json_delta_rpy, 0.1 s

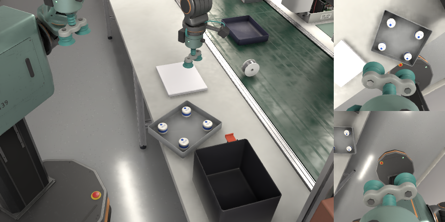R 457 -34 496, 0 0 -100, 0 -100 0, 40. L 559 320 260, 0 0 -100, -15 -99 0, 40. Camera 909 -460 830, -36 64 -67, 87 49 0

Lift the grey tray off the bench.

{"left": {"position": {"x": 1.9, "y": -2.3, "z": -21.2}, "rotation": {"roll": -0.2, "pitch": 0.3, "yaw": -1.5}}}
